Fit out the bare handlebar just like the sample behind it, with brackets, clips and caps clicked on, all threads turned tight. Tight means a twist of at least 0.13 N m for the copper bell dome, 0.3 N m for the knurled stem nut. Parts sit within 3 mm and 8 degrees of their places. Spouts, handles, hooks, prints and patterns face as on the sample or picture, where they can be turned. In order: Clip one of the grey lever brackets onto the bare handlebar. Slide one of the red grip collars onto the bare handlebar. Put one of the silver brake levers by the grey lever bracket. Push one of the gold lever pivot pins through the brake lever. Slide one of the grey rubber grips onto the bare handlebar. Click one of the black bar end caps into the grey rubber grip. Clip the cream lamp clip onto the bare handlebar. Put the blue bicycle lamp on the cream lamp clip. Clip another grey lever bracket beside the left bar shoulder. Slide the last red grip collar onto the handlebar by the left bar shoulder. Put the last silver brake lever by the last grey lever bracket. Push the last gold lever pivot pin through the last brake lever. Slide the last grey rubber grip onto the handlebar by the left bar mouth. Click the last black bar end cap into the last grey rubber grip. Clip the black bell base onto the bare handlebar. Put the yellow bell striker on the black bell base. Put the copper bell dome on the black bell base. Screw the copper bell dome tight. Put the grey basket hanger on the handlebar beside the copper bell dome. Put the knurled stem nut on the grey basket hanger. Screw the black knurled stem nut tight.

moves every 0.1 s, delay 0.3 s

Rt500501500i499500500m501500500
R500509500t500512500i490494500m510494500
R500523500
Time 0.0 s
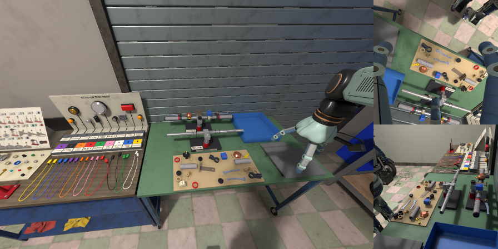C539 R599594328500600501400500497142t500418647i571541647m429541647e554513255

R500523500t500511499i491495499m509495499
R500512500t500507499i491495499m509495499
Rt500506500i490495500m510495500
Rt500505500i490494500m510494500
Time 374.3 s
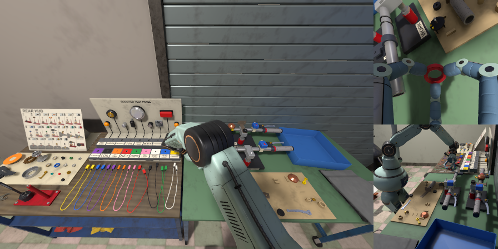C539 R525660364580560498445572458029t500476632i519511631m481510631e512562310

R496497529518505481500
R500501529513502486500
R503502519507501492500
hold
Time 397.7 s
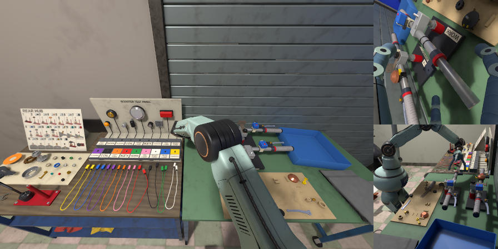C539 R541646379584554501446584499131t500426647i563537647m437537647e518564314

R527486480508507507500t500506500i490494500m510494500
R528491479509508507500t500507500i489494500m510494500
R528497479509508507500t500508500i490494500m510494500
R529503479509509508500t500508500i490494499m510494500
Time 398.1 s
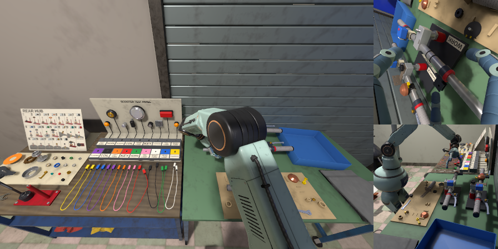C539 R551639372580560502440579512109t500435647i552530647m447531647e525551308

R529507479509510509500t500508500i490494495m510494496
R528509479509511509500t500508500i490494491m510494492
R527509479509511509500t500509500i488493488m511494488
R528509479509511510500t500511496i490494490m511494489
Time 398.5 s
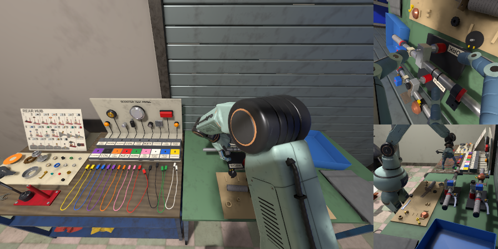C539 R563639363572569501434569530084t500444647i540523646m459524647e535539301

R528510479510512510500t500512492i490495494m510494493
R528510479509513510500t500512489i497499498m508495497
R528510480508514510500t500512490i496498500
R528510480508514510500t500510493
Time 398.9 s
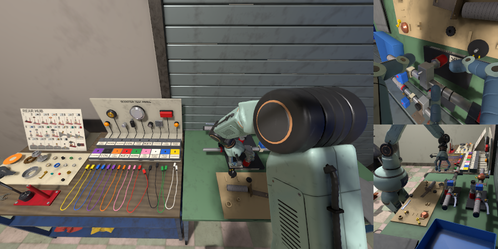C539 R575643354562579501432553550054t500457645i526515634m473516634e543532295

R528510479508514510500t500508497
R528509479507515510500t500506499
R528510479507515510500t500496503i495497498m505498498
R528510480506515510500t500494502i500499500m500500501
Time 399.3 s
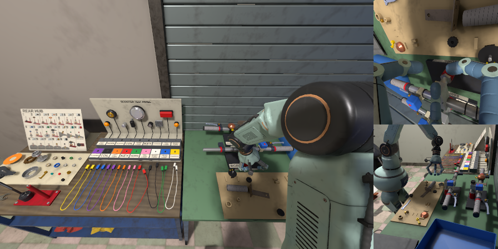C539 R585648346551586500437538568037t500470634i522513633m479512632e551528289

R528510479505515509500t500502499m499501500
R528510479505515509500
R528510480504514509500i501501500
R529511479503515509500
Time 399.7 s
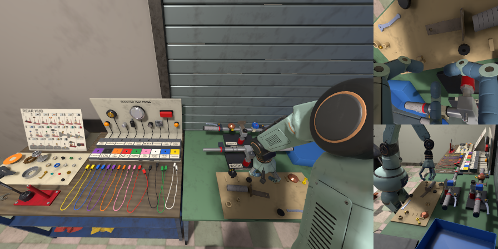C539 R599653336535594499452519585034t500469635i520511632m481511632e559526285

R528511480503514509500
R528510480503514508500
R528510479502513508500
R528510479501512507500
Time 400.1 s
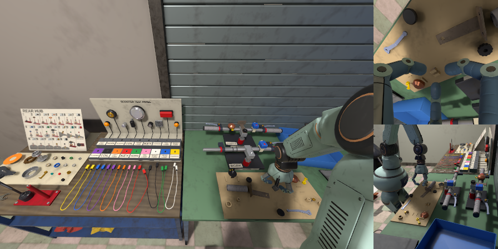C539 R611657327522598499470508595033t500476632i521512633m479512632e568526284

R528511480501512507500
R528511480501511506500
R527511480500510505500
R524511481500508505500
